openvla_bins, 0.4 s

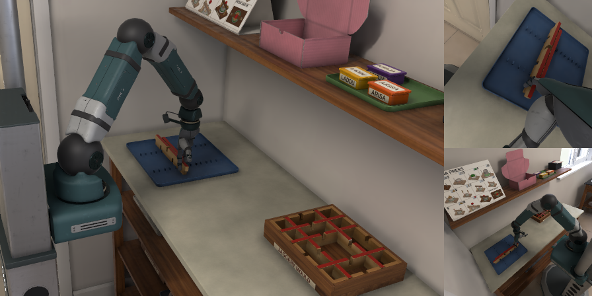R -118 66 1835, 9 98 -19, -20 21 96, 96, tips 15 -36 106, 24 129 107, 1 132 106. Base. Camera 908, 5 -90 -42

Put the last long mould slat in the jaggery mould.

132 123 127 129 114 122 255 128 128 128 126 129 127 130 126 129 128 128 128
